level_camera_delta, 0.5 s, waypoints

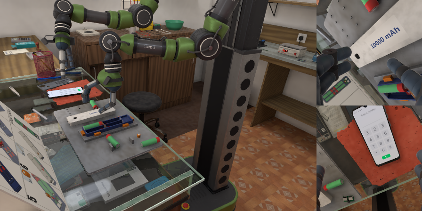R -383 354 964, -2 100 -2, -17 2 99, 126, tips 0 -75 146, 12 74 147, -12 74 147. L -220 419 769, -54 83 -11, 83 50 -26, 50, tips 0 34 145, 12 -33 146, -12 -33 146. Base. Camera 488, 2 47 88, 100 -5 0

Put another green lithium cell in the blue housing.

R500500500 L496501529435606488501t500500500i500500500m500500500 B500500500
